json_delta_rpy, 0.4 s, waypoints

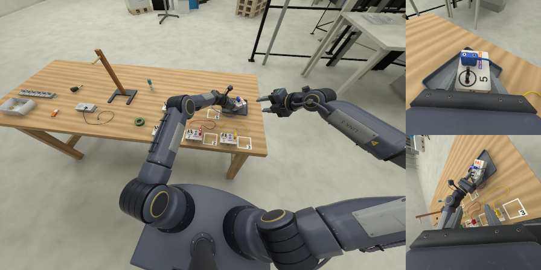R 562 -141 1069, 49 54 -69, -25 -67 -70, 51. L 771 -33 852, 52 -62 -58, -76 -65 0, 70. Camera 43 16 1523, 53 13 -84, 24 -97 0

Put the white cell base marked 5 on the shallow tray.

{"right": {"position": {"x": -0.2, "y": 0.7, "z": 0.0}}, "left": {"position": {"x": 5.1, "y": 4.3, "z": -7.5}, "rotation": {"roll": -0.1, "pitch": -0.1, "yaw": 0.0}, "grip": 0.54}}
